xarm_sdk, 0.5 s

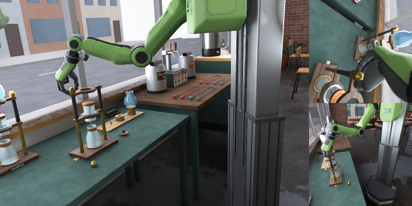R 635 -269 343, -13 -44 -89, 89 35 -30, 24, tips 15 27 124, 24 67 126, 7 65 126, -10 40 66. Base. Camera 350 953 595, -7 -96 -28, -99 10 -7
arm.set_servo_cartesian([635.0, -268.8, 343.3, -161.3, 20.0, 118.2])
arm.set_gripper_position(214)
arm.move_thumb(15.3, 26.7, 124.4)
arm.move_index(24.0, 66.8, 126.0)
arm.move_middle(6.5, 64.9, 126.1)
arm.move_ring(-9.9, 40.2, 65.9)
base.move(0.0, 0.0, 0.0)

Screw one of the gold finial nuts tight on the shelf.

arm.set_servo_cartesian([634.1, -269.5, 343.0, -162.1, 18.8, 114.4])
arm.set_gripper_position(44)
arm.move_thumb(17.5, 52.3, 115.9)
arm.move_index(22.0, 51.9, 121.4)
arm.move_middle(5.5, 51.6, 120.5)
arm.move_ring(-9.9, 40.3, 61.5)
